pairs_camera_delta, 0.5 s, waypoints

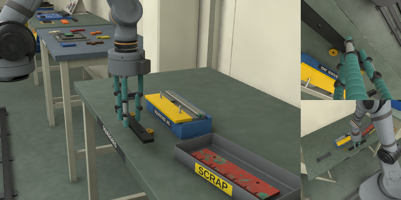R -64 51 1037, 0 94 35, -92 14 -37, 43. Base. Camera 467, 0 -94 -35

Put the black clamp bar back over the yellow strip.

position x=+60 y=-80 z=+45 rotation rx=-0.2 ry=+0.4 rz=+0.1 grip=-8 | base forward=+0 left=+0 turn_left=+0.0
